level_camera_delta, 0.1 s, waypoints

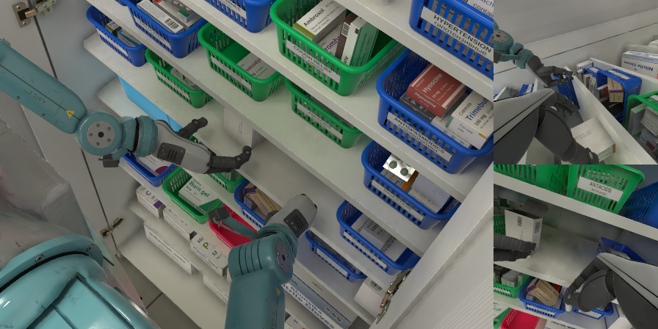R 93 929 453, -16 91 39, 80 -11 59, 0, tips 16 36 125, 17 54 126, 7 44 68. L -7 894 583, 60 44 67, -74 0 67, 82, tips 15 2 124, 21 -95 125, 4 -95 125. Camera 1956, 4 86 51, 100 -4 0

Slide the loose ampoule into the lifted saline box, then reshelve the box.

R501500500500500500500t501505499i500495498m500500499 L516503519499498502499t500499500i500500500m500500500
